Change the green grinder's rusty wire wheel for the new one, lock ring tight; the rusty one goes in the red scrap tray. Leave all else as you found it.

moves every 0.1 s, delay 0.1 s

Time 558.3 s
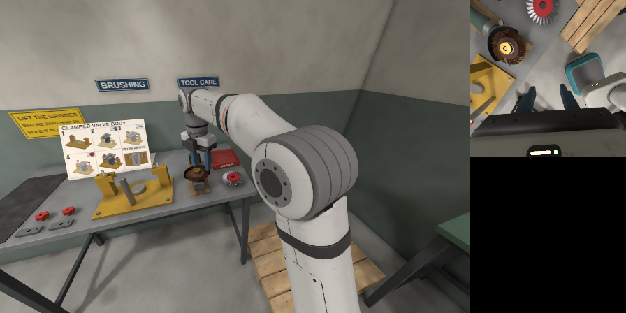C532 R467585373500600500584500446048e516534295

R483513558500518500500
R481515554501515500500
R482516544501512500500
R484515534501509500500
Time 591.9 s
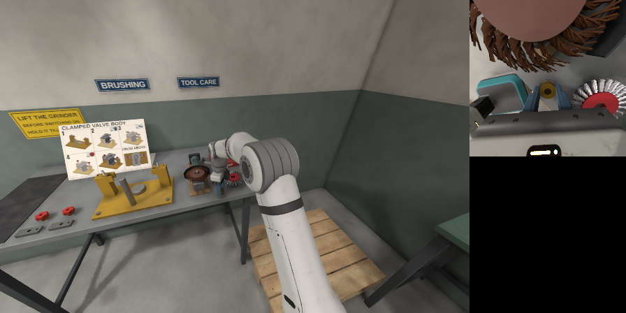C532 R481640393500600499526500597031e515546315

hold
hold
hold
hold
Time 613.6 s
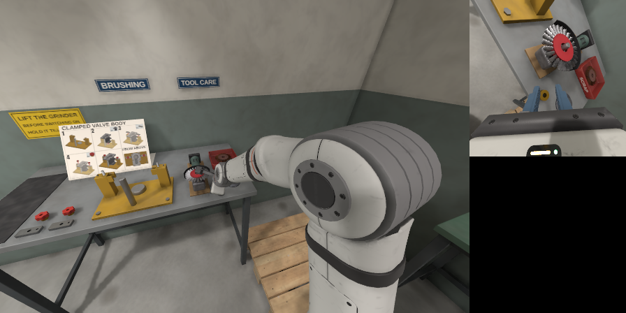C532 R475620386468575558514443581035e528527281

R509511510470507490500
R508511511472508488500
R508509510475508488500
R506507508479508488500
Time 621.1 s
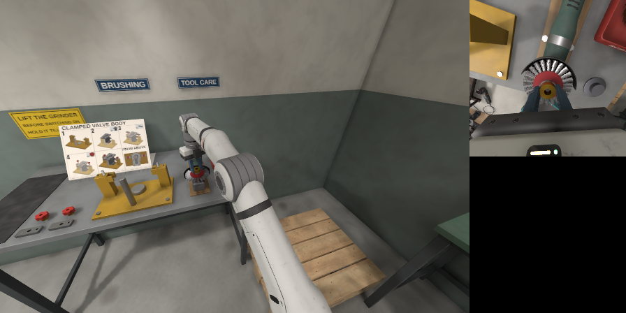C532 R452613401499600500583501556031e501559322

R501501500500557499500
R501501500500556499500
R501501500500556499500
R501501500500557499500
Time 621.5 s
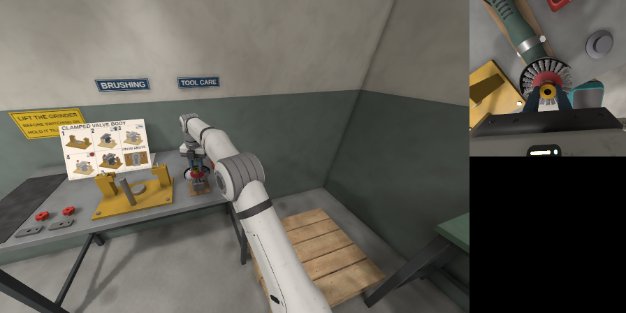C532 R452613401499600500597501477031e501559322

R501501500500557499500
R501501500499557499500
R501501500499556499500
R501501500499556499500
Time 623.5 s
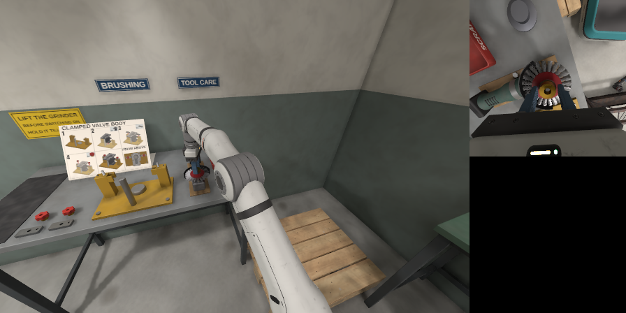C532 R453613401500600500511500401040e501559321

R500500499499439500500
R500500500499439500500
R500500501500439501500
R500499500500439501500
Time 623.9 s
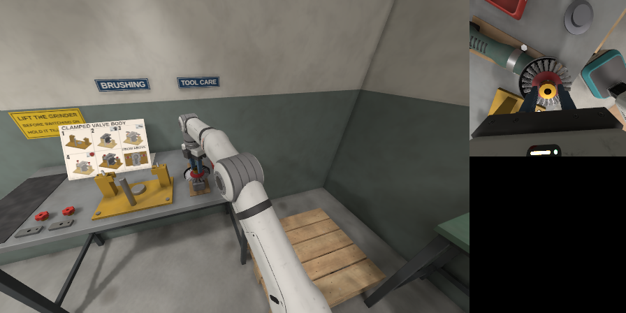C532 R453613401500600500590500456040e501559321

R500499499500439500500
R499500500499439500500
R500500500499439500500
R501500500500439500500
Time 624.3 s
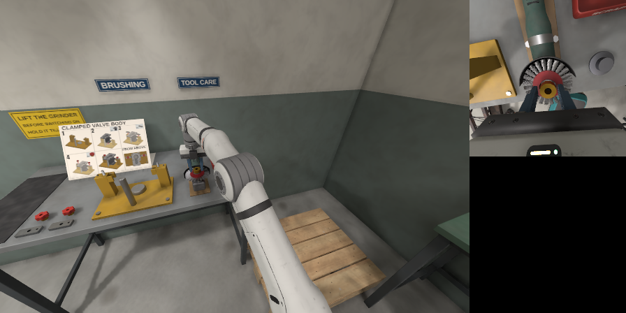C532 R452613401500600500591500542040e501559322

R500500499500439500500
R500500500500439500500
R500500500500439501500
R500500500500439501500
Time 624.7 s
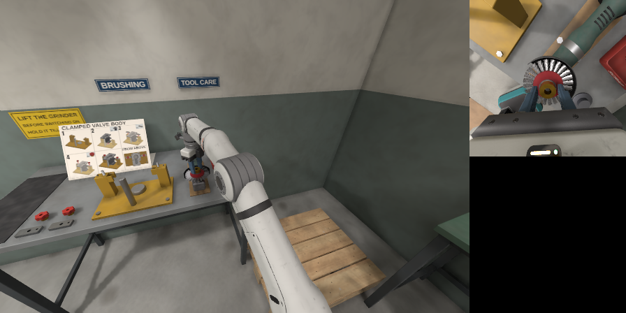C532 R453613401500600500535500594040e501559321

R500499500500439500500
R500500500500439500500
R500500500500439500500
R500499500500439500500
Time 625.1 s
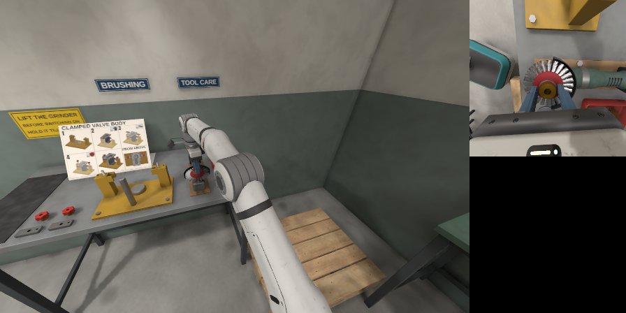C532 R453613401500600500440500580040e501559321

R500499500500439500500
R500500500500442500500
R500500500500455500500
R500500499499469500460
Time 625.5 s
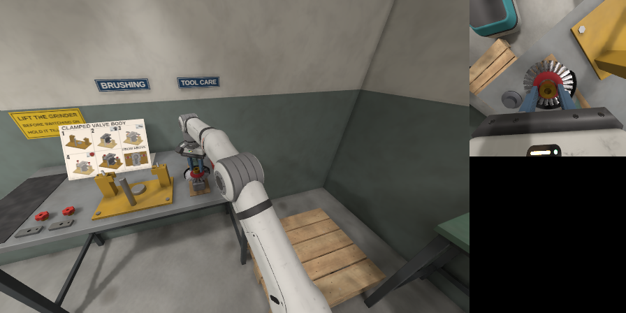C532 R452613401500600500401500512040e501559322

R500500499499484500500
hold
R500500500
hold
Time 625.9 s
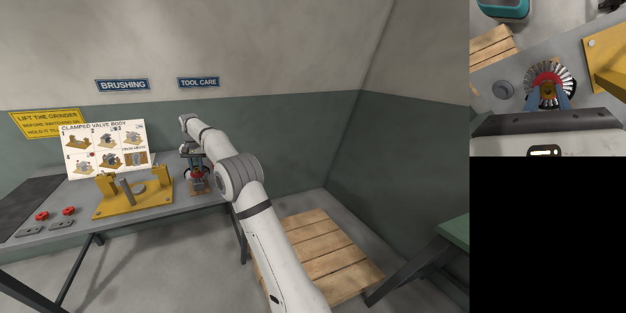C532 R452613401500600500400500498031e501559322

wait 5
R500501500501525500500
R500501500501550500500
R500501500500560500500
R500501500500561500500
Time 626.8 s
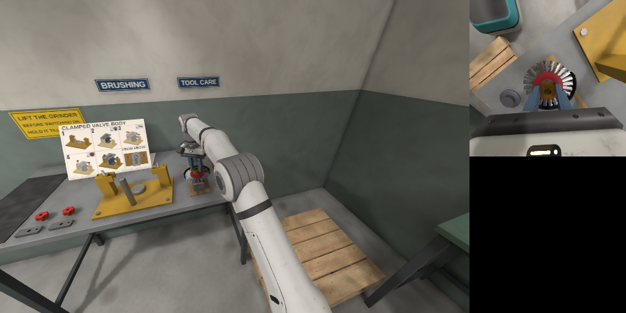C532 R452613401500600500410500543031e501559322

R500501500500561499500
R500501500500561499500
R501501500500561499500
R501501500500561499500
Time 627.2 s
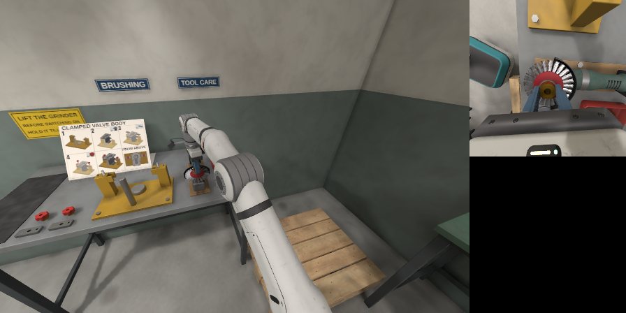C532 R452613401499600500465500594031e501559322

R501501500500561499500
R501501500500561499500
R501501500500562499500
R501501500500562499500
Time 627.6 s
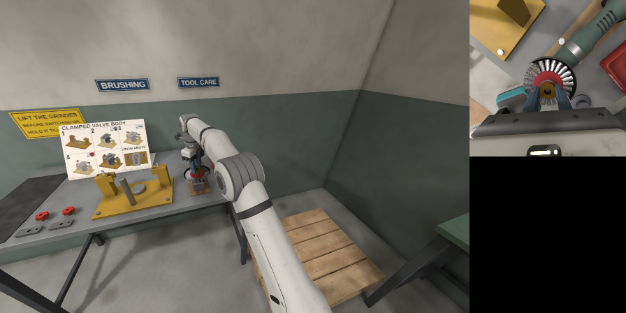C532 R452613401499600500560500580031e501559321

R500501500500561499500
R500500500500561499500
R500500499499561499500
R500500499499561499500
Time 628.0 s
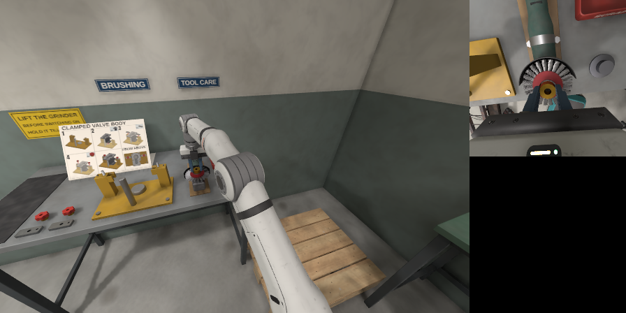C532 R452613401499600501600501503031e501559321

R500500499500561499500
R500500499500561499500
R500500500500561499500
R500500500500561499500
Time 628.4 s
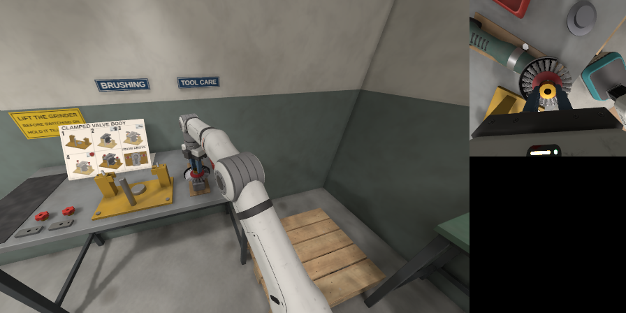C532 R452613401499600501573501432031e501559321

R500500500500561499500
R500500500500561500500
R500500500500561500500
R500500500500559500500
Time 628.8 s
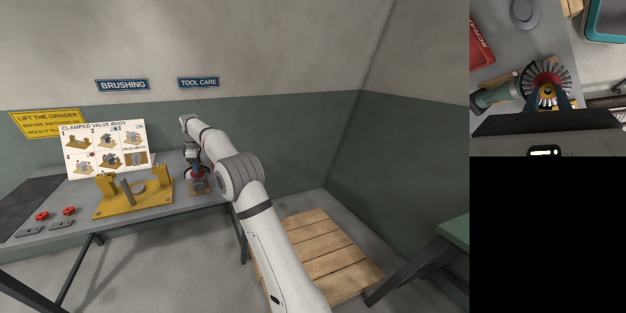C532 R453613401500600500482500402031e501559321

R500500500500547500500
R500500500500531500510
R500500500500515500509
R500500500500505500500
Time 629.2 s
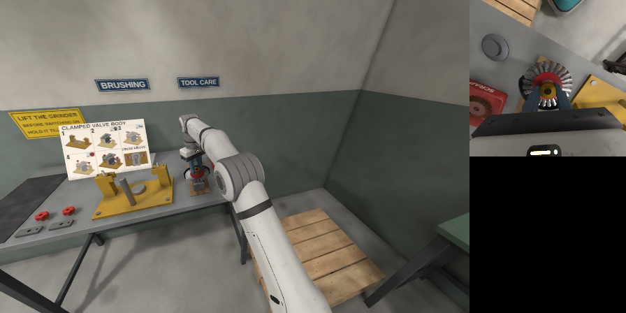C532 R453613401500600500430500429032e501559321

hold
hold
hold
R500500500500475500500
R500500500500451500500
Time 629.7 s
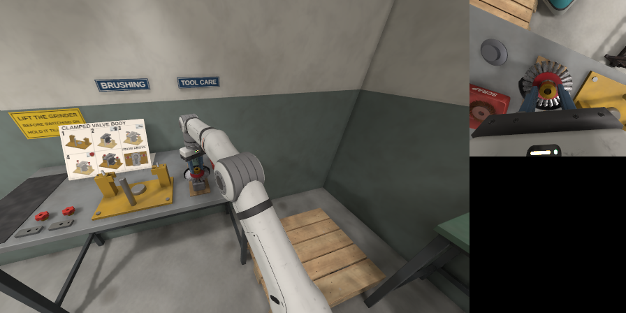C532 R453613401500600500431500428040e501559321

R500500500500440500500
R500499500499439500500
R500499500499439500500
R500500500500439500500
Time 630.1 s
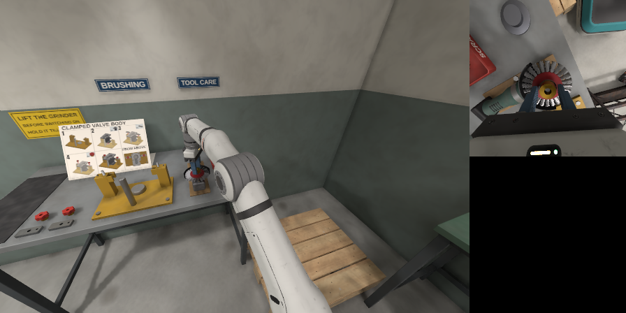C532 R453613401500600500499500400040e501559322

R500500499500439501500
R500500499500439501500
R500500500500439500500
R500499500500439500500
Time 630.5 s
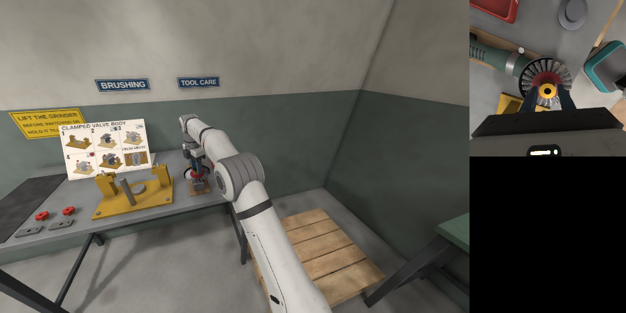C532 R452613401499600500577501437040e501559321

R500499500499439500500
R501500500499439500500
R500500500500439500500
R500500500500439500500
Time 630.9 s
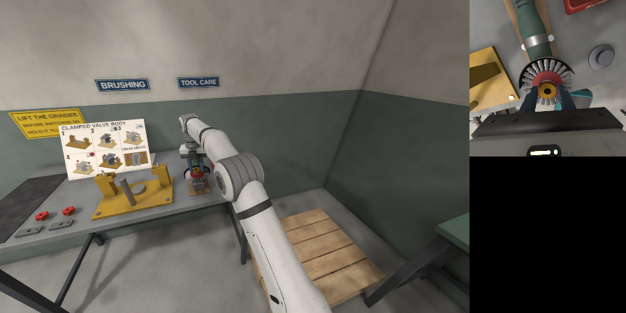C532 R453613401500600500595500531040e501559321

R500500500500439500500
R500500500500439500500
R500499500500439501500
R500499500499439501500
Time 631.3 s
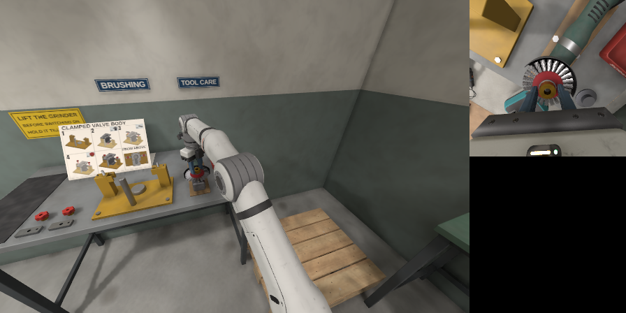C532 R453613401500600500535500594040e501559321

R500500500499439500500
R500500500500439500500
R500500499500439500500
R500500500500439500500
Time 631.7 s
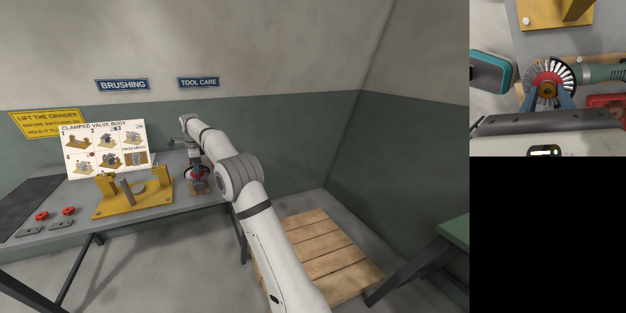C532 R453613401500600500459500591040e501559322

R500500500500439501500
R500500500500442501500
R500499500500454500500
R500500500500469500460
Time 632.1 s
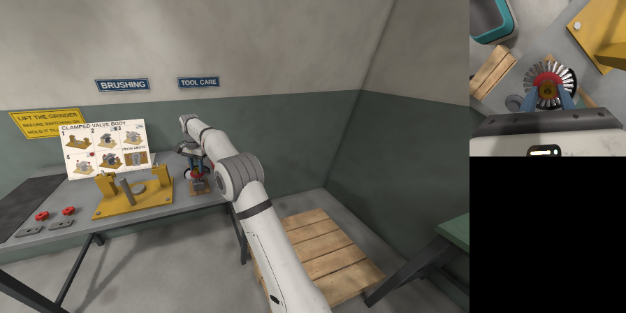C532 R453613401500600500404500527040e501559322

R500500500500485500500
R500499500500495500500
hold
R500500499
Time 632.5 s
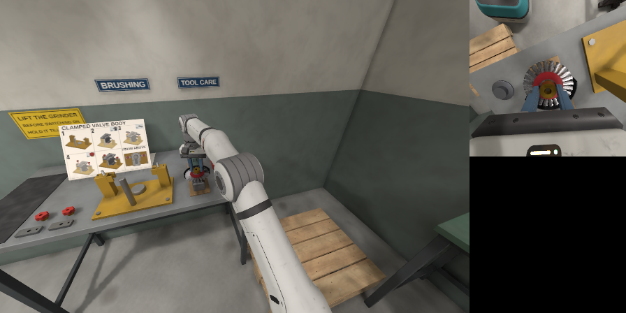C532 R452613401500600500400500498031e501559322

hold
hold
hold
R500500499500525500500
R500500499500550500500
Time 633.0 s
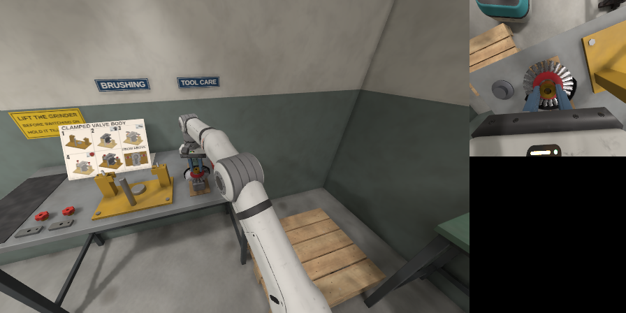C532 R452613401500600500401500511031e501559321

R500500499500561500500
R500500500500562500500
R500500500500562499500
R500500500500561499500
